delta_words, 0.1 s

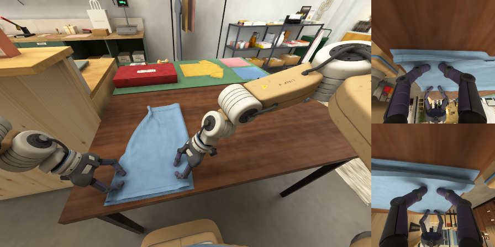R -31 430 211, -50 86 -8, 17 1 -98, 19, tips 0 -20 146, 0 15 145. L -220 430 175, 49 86 10, -18 -1 98, 15, tips 0 19 146, 0 -13 145. Base. Camera 1247, 0 69 72, 100 0 0

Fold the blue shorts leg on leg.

R right 3 down 3 near 12 tipnear 1 open 1t500502500i500502501 L right 2 down 2 near 12 tipaway 0 open 1t500498500i500498501
